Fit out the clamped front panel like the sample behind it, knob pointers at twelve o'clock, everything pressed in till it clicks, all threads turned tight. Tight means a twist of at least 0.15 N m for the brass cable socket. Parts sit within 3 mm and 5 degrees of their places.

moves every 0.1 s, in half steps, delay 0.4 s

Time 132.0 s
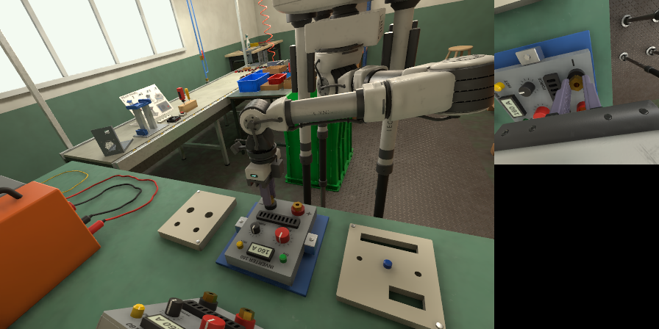C530 R501602372499600500554500584021e589538353

R500504500500616500500
R500504500500616500500
R500504500500616500500
R500504500500616500500
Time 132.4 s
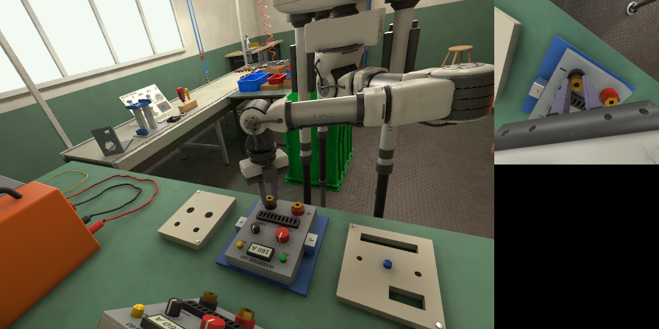C530 R501602372499600501599501511021e589542353

R500504500500618500500
R500504500500618500500
R500504500500610500500
R500504500500572500500e500512500
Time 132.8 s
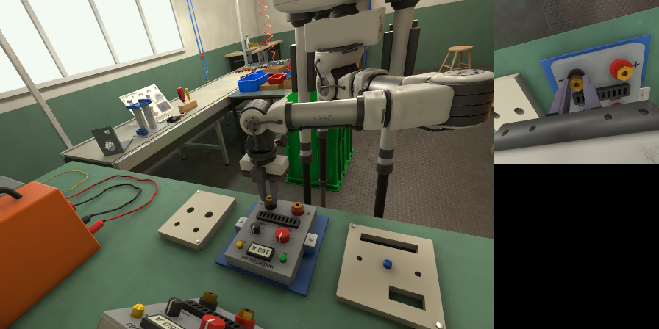C530 R501602372499600501578501437021e589544353

hold
hold
hold
R500504500500500500512
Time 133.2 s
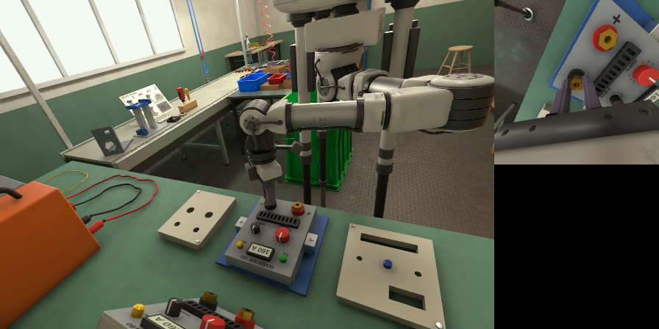C530 R501602372500600501522501403021e588545353

hold
hold
hold
R500500500500494500500
R500498500500456500500
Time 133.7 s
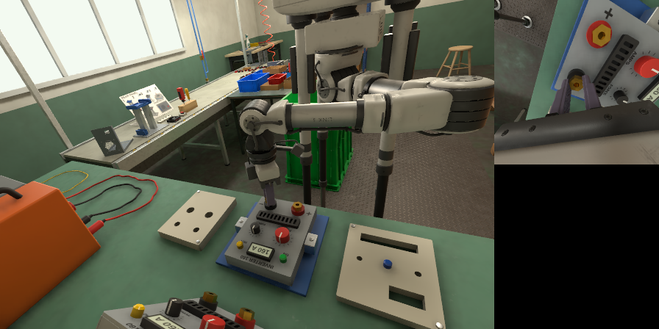C530 R501602372500600501517501401021e588546353

R500498500500414500500
R500500500500390500500
R500500500500384500500
R500500500500384500500
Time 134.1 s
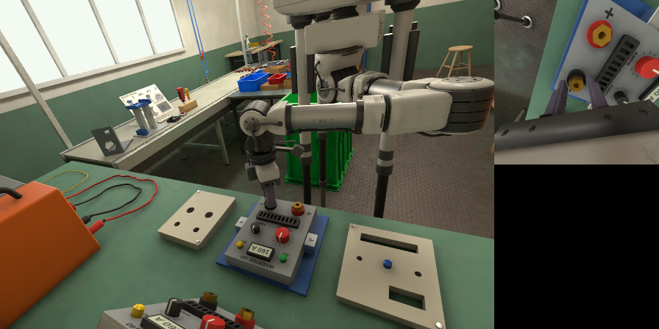C530 R501602372500600501521501402033e588546353

R500500500500384500500
R500500500500384500500
R500500500500382500500e501490501
R500500500500382500500
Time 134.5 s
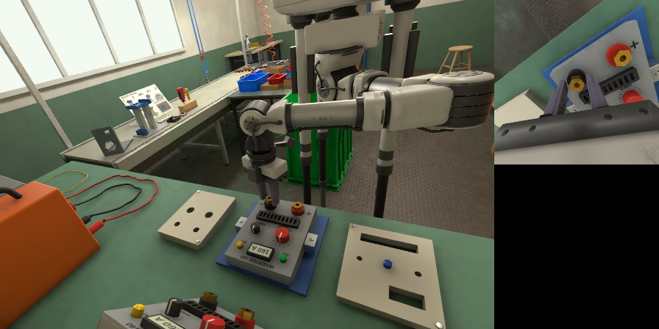C530 R501602372500600501582501442033e588543353

R500500500500384500500
R500500500500384500500
R500500500500384500500
R500500500500384500500
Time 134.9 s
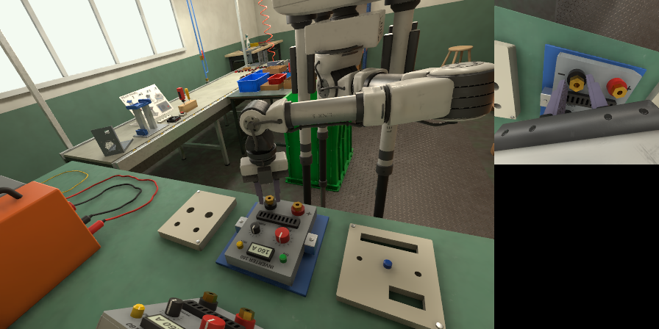C530 R501602372500600500598500519033e588540353

R500500500500384500500
R500500500500384500500e500484503
R500500500499382501500
R500500500499382501500
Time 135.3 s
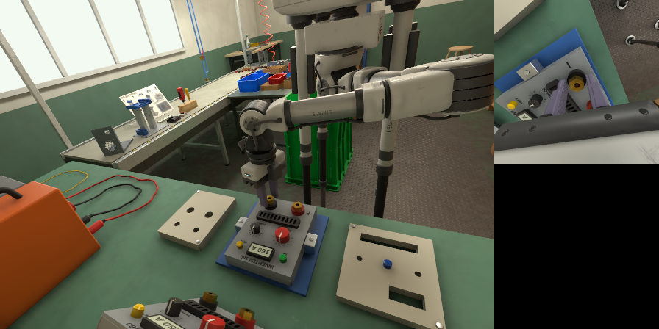C530 R501602372500600500555500584033e588536354

R500498500500384500500
R500500500500384500500
R500500500500384500500e497484503
R500500500500384500500
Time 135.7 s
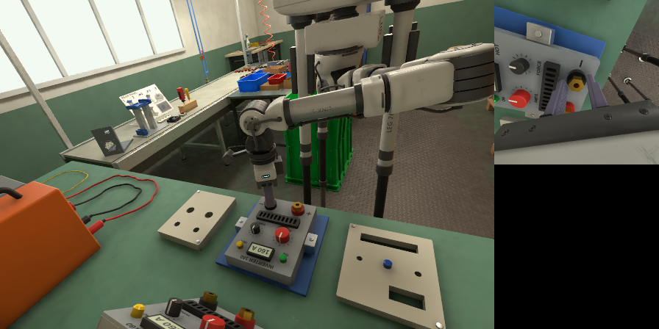C530 R501602372499600500477500597033e588532355

R500500500501384501500
R501500499500384500500
R501500501500384500500
R500498500500384500500e500500500
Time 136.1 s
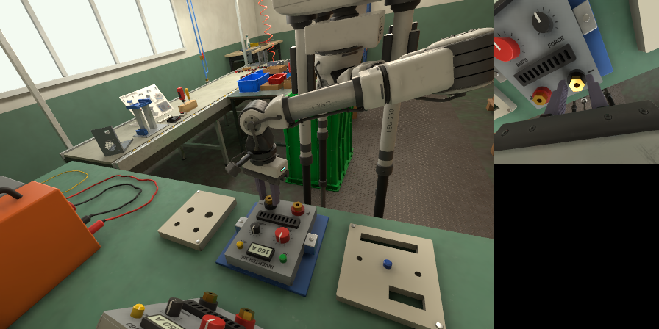C530 R501602372500600500419500559033e588529355

R500500500500390500500e503512497
R500500500500428500500
R500500500500470500500
R499498501500494500500
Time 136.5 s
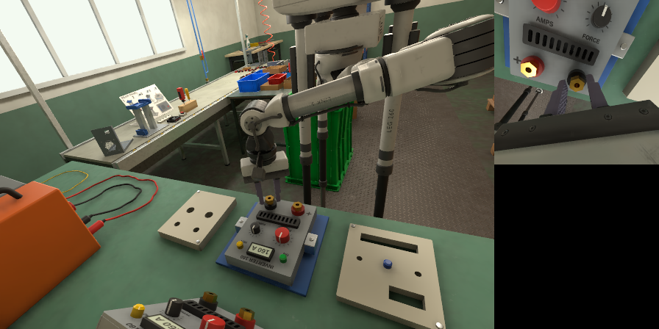C530 R501602372500600500404500474033e587524357

R500500500500500500467
hold
hold
hold
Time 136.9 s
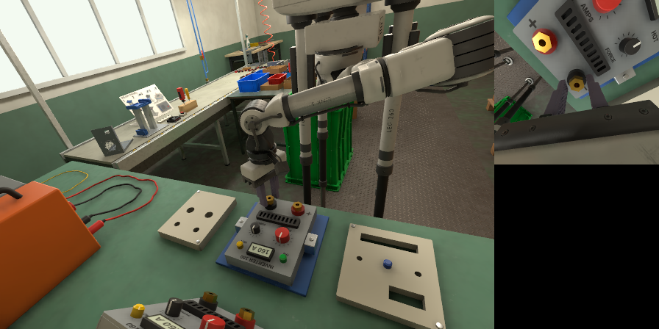C530 R501602372499600500423500436033e587525357

hold
hold
R500500500500506500500
R500500500500544500500
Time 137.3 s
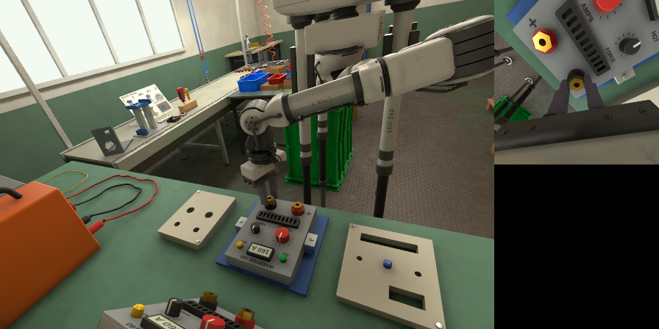C530 R501602372499600500423500436022e587525356

R500500500500586500500
R500500500500612500500
R500500500500616500500
R500500500500616500500e504530493
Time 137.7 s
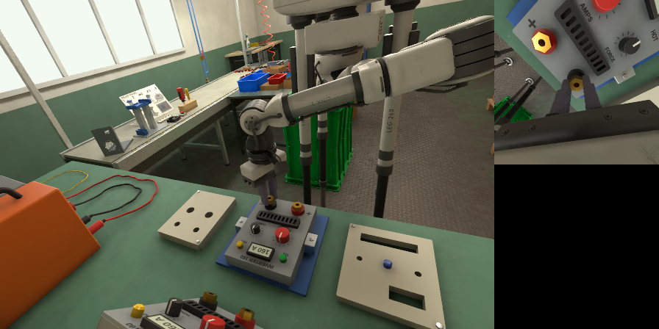C530 R501602372499600500417500445021e587525356

R500500500500616500500
R500500500500616500500
R500500500500616500500
R500500500500616500500
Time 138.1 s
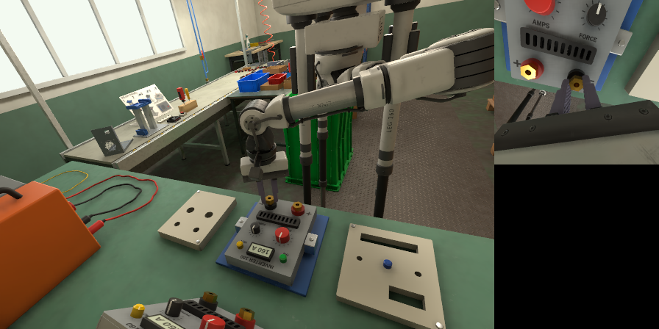C530 R501602372499600500400499510021e588529355

R500500500500618500500
R500500500500618500500
R500500500500616500500
R500500500500616500500e501526496
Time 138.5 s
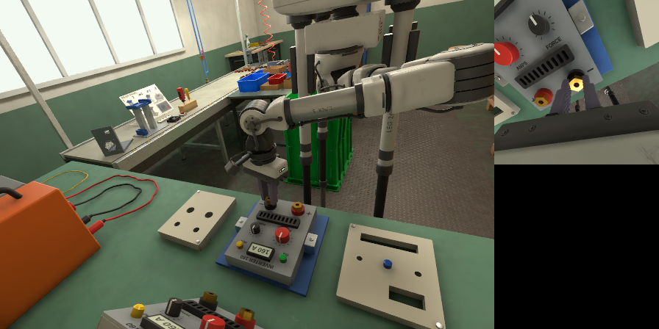C530 R501602372500600500446499584021e588535354

R500500500500616500500
R500500500500618500500
R500500500500616500500
R500500500500616500500
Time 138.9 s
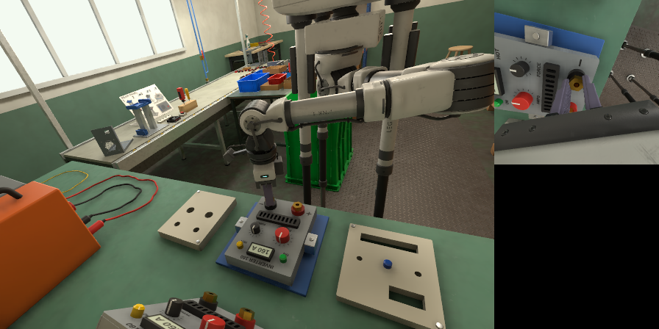C530 R501602372500600501523500597021e589539353

R500500500500616500500
R500500500500618500500
R500500500500618500500
R500500500500616500500
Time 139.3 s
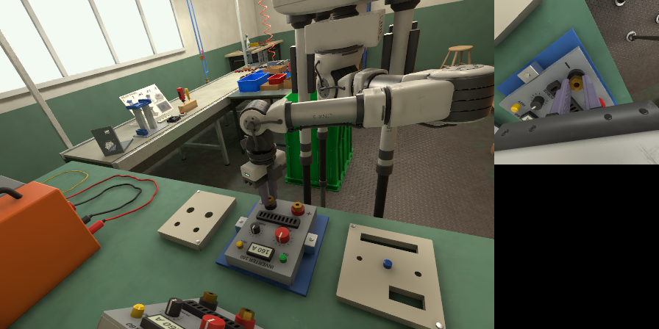C530 R501602372500600501586500551021e589542353

R500500500500616500500e499518499
R500500500500616500500
R500500500500618500500
R500500500500616500500
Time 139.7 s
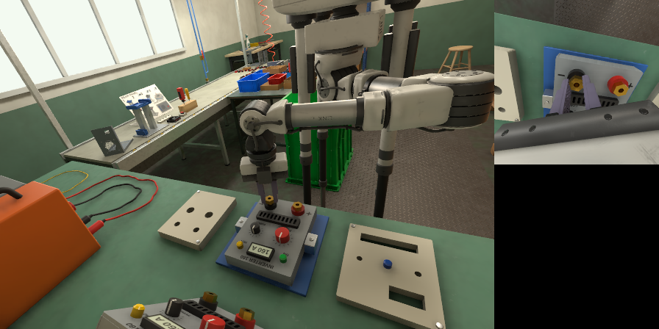C530 R501602372500600501598500482021e588544353

R500500500500610500500
R500500500500572500500
hold
R500500500500506500500
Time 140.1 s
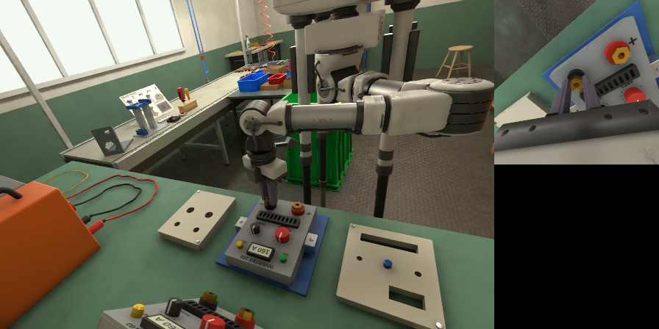C530 R501602372500600500547501412021e588547353

hold
hold
hold
R500500500500500500512
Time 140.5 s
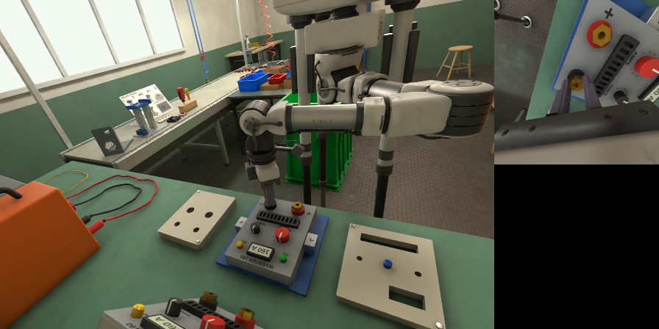C530 R501602372500600500517500401021e588548353

hold
hold
hold
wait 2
R500500500500476500500
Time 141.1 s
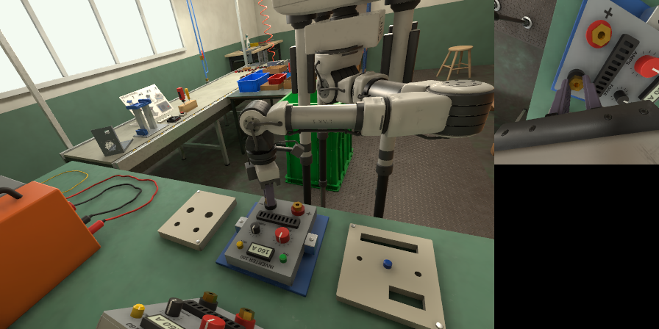C530 R501602372500600500516500401029e588548353

R500500500500432500500
R500500500500398500500
R500500500500386500500e503498500
R500500500500384500500
R500500500500382500500
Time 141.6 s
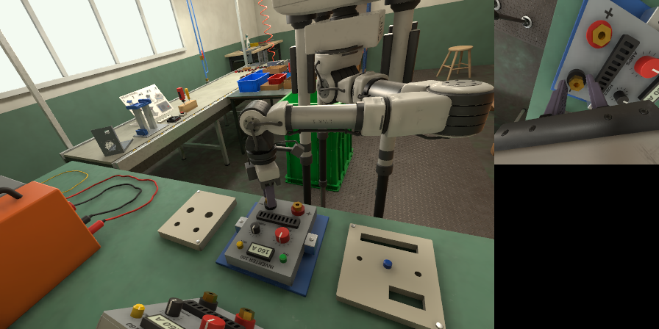C530 R501602372500600500521500402033e588547353

R500500500500382500500
R500500500500384500500
R500500500500384500500
R500500500500384500500
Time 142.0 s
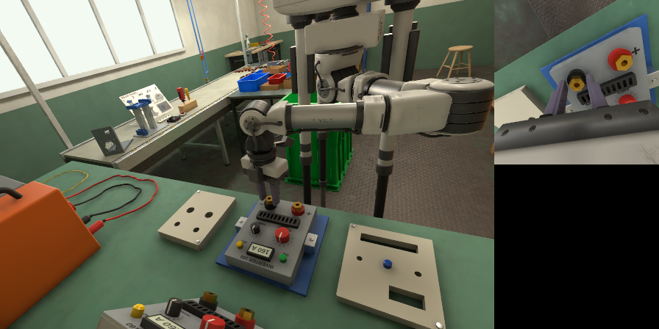C530 R501602372500600500587500451033e588546353

R500500500500384500500
R500500500500384500500
R500500500499384501500e501492501
R500500500499384501500
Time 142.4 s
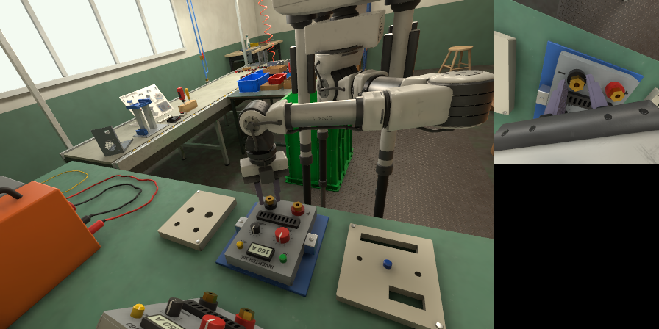C530 R501602372500600500596500529033e588542353

R500500500501382501500
R500500500501382501500
R500500500500384500500
R500500500500384500500
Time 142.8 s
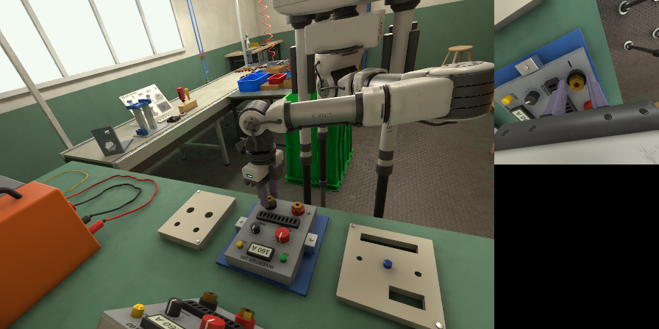C530 R501602372500600500546500589033e588540353

R500500500500384500500
R500500500500384500500
R500500500500384500500
R500500500500384500500
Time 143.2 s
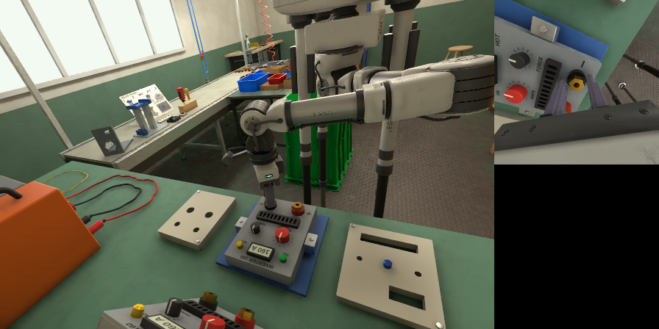C530 R501602372499600500468500595033e588536354

R501500499500382500500
R500500500500384500500e499482504
R500500500500384500500
R499500501500384500500
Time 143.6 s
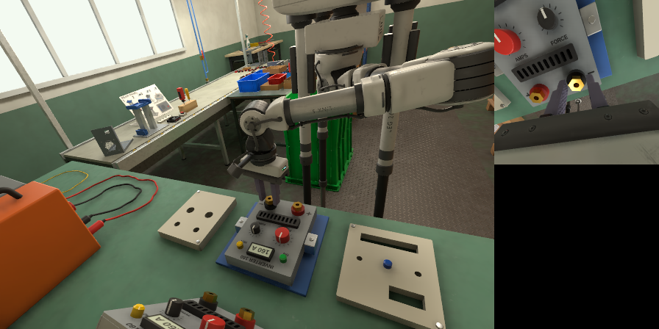C530 R501602372499600500409499542033e588532355

R500498500500406500500
R500500500500450500500
hold
R500500500
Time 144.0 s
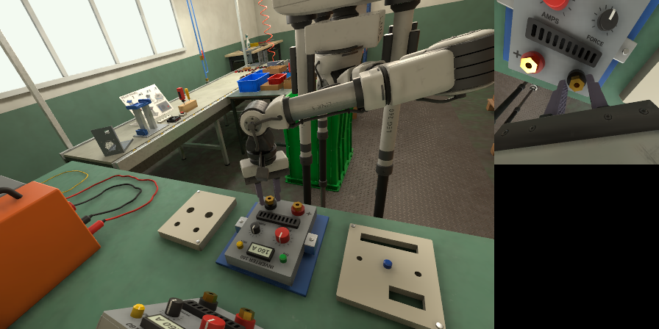C530 R501602372499600500407500464033e587527356

R500500500500500500467
hold
hold
hold
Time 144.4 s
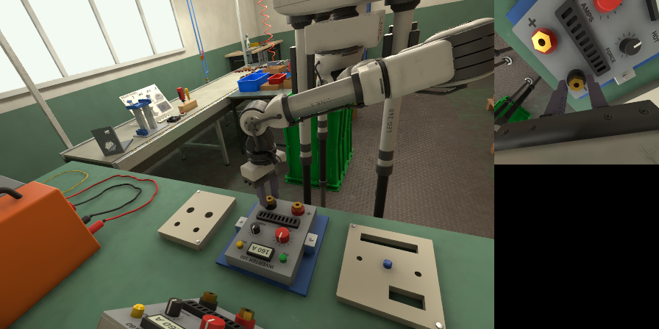C530 R501602372500600500423500436033e587526356

hold
hold
R500500500500524500500
R500500500500568500500
R500500500500602500500
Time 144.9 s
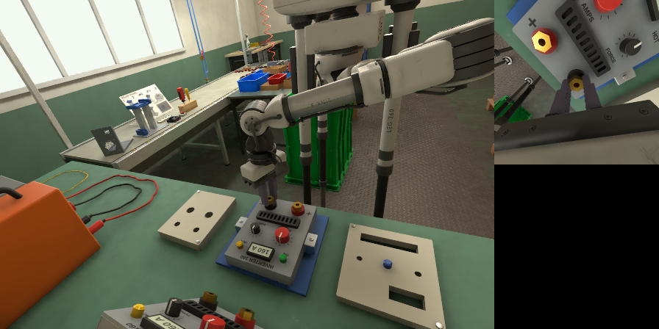C530 R501602372500600500423500436021e587526356

R500500500500614500500e504530493
R500500500500616500500
R500500500500616500500
R500500500500616500500
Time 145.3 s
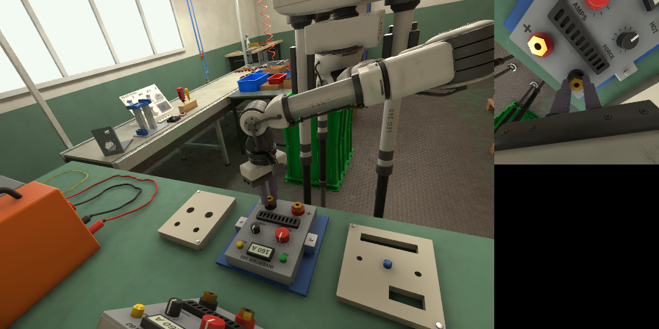C530 R501603372500600500412500452021e587527356

R500500500500618500500
R500500500500618500500
R500500500500616500500
R500500500500616500500e501524496
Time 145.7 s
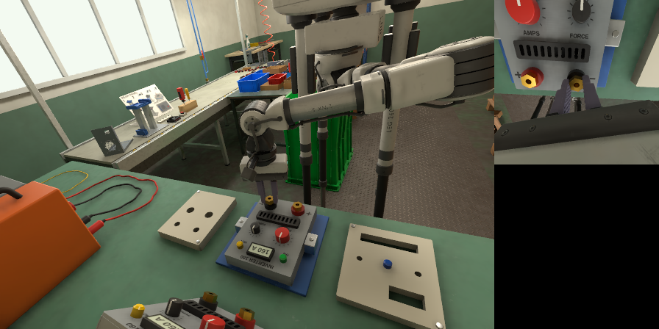C530 R501603372500600500404499529021e588532355

R500500500500616500500
R500500500500616500500
R500500500500616500500
R500500500500618500500
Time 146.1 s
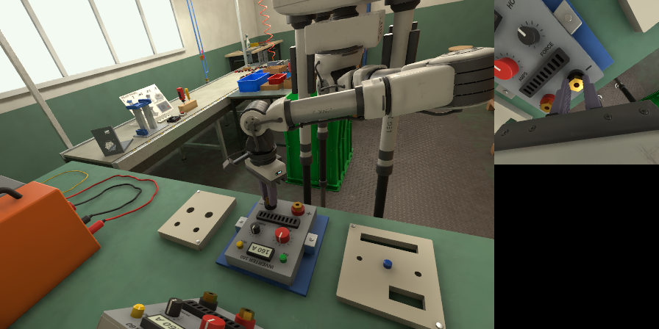C530 R501603372499600500455499589021e588536354

R500500500500618500500
R500500500500616500500e500522497
R500500500500616500500
R500500500500616500500
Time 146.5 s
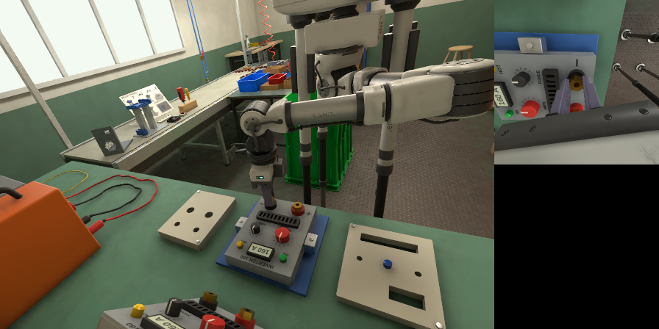C530 R501603372499600501533500595021e589540353

R500500500500618500500
R500500500500618500500
R500500500500616500500
R500500500500616500500
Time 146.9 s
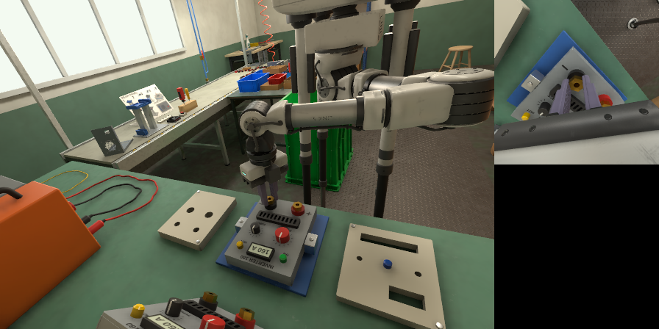C530 R501603372500600501595500532021e589544353

R500500500500616500500e501518499
R500500500500616500500
R500500500500616500500
R500500500500594500500
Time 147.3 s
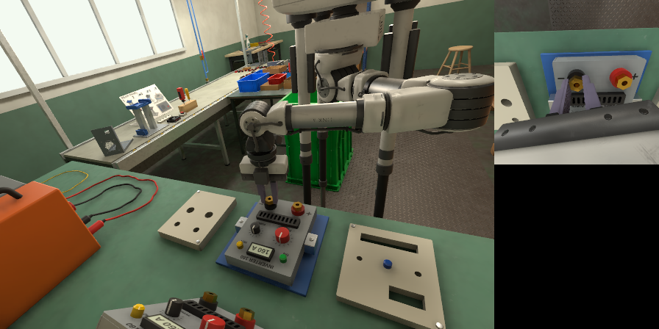C530 R501603372500600501593501463021e588545353

R500500500500550500500
hold
R500500500500502500500
hold
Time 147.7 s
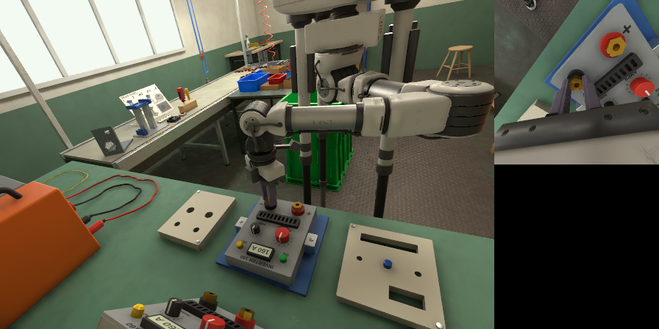C530 R501603372500600501529501404021e588548353

hold
R500500500500500500512
hold
hold
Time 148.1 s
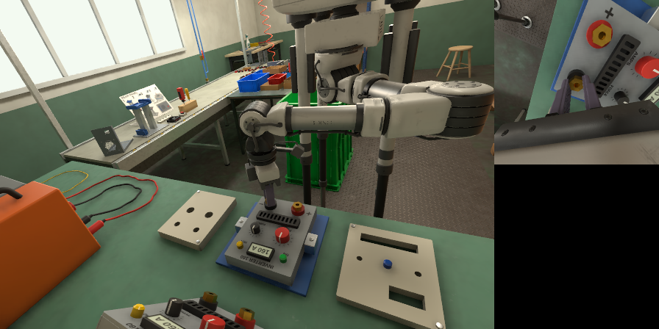C530 R501603372500600500516500401021e588548353

hold
hold
hold
R500498500500492500500
R500498500500454500500
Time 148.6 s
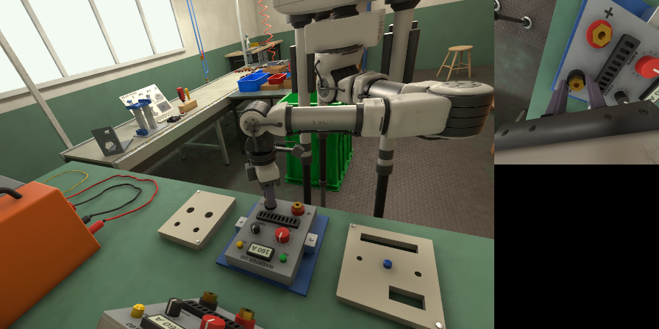C530 R501603372500600500516500401033e588548353

R500500500500414500500
R500500500500390500500
R500500500500384500500
R500500500500382500500
R500500500500384500500e500498500
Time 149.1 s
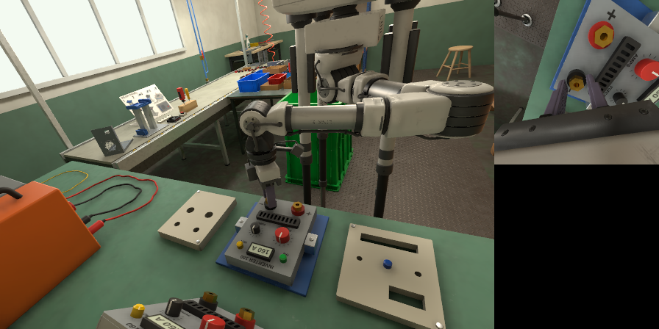C530 R501603372500600500535500406033e588547353

R500500500500384500500
R500500500500384500500
R500500500500384500500
R500500500500384500500
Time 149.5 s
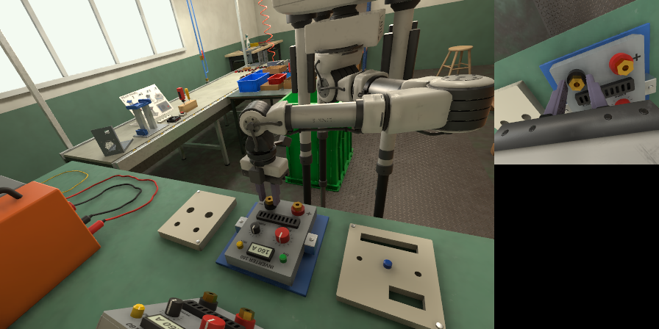C530 R501603372500600500592500460033e588545353

R500500500499382501500
R500500500499382501500
R500500500500384500500
R500498500500384500500
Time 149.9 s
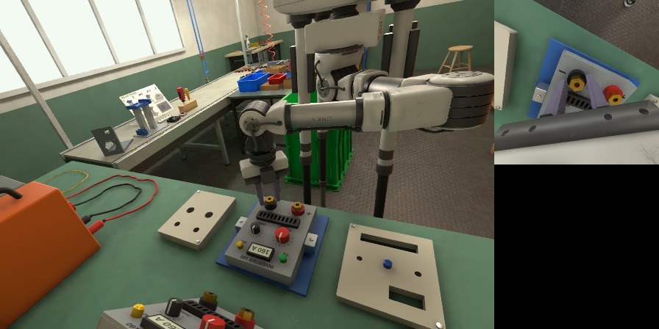C530 R501603372500600501593500538033e588543353

R500500500500384500500
R501500501501384501500
R500500500501384501500
R500498500500384500500
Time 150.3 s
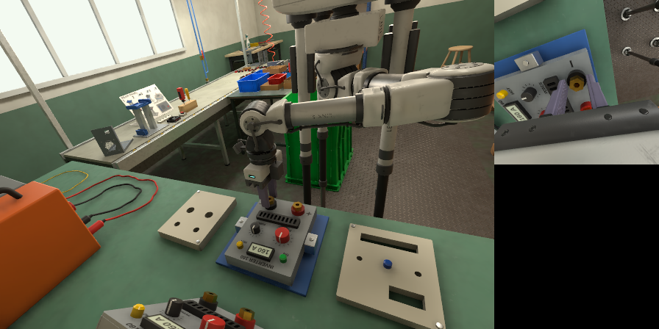C530 R501603372500600500537500593033e588539353

R500500500500384500500e496482504
R500500500500382500500
R500500500500382500500
R501498499500384500500e499480504
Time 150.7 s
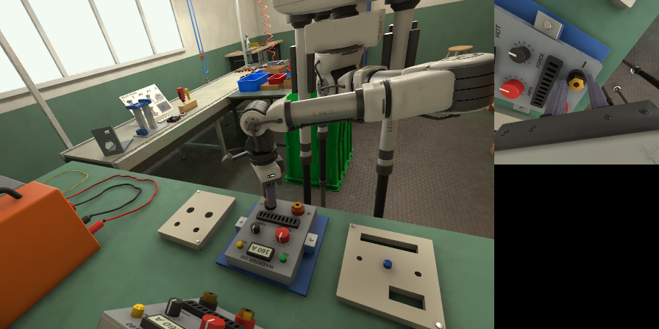C530 R501603372499600501458499591033e588536354

R500500500500384500500
R500500500500384500500
R500500500500384500500
R500500500500390500500e499482504
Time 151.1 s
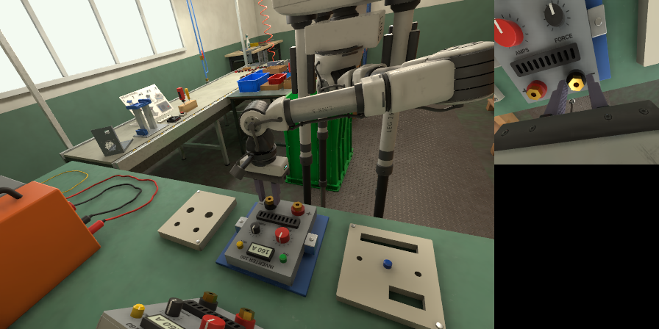C530 R501602372499600501409499542033e588533355

R500500500500428500500
R500500500500470500500
hold
R500500500500500500467
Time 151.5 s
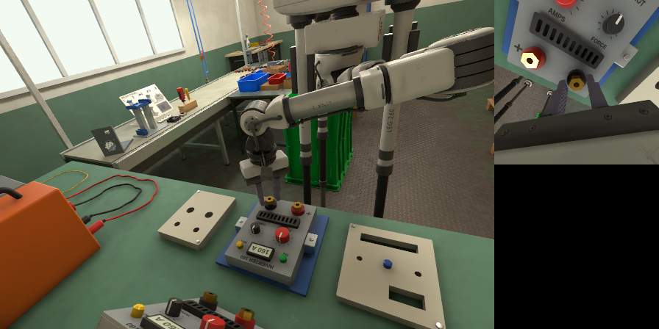C530 R501602372499600500411500455033e588527356

hold
hold
hold
hold
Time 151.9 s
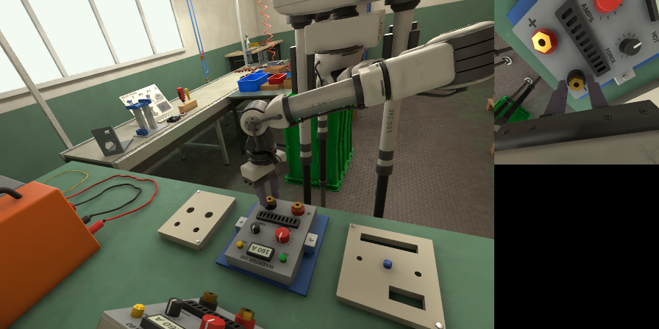C530 R501602372499600500423500436033e588527356

hold
R500500500500508500500
R500500500500544500500
R500500500500586500500
R500500500500612500500
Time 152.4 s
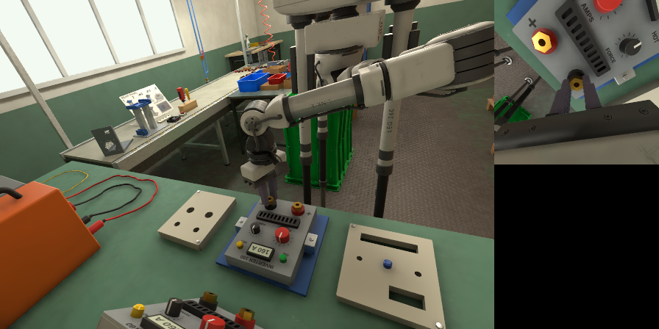C530 R501602372499600500423500436021e588527356

R500500500500616500500
R500500500500616500500
R500500500500616500500
R500500500500616500500e501524496
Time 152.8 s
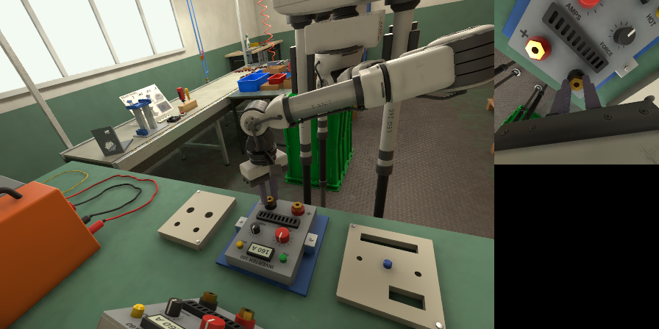C530 R501602372499600500405500470021e588529355

R500500500500616500500
R500500500500618500500
R500500500500618500500
R500500500500616500500
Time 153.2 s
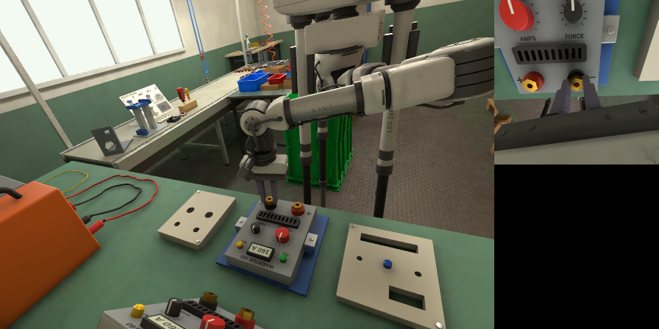C530 R501602372499600501412499548021e588534354

R500500500500616500500
R500500500500616500500e500520497
R500500500500616500500
R500500500500616500500
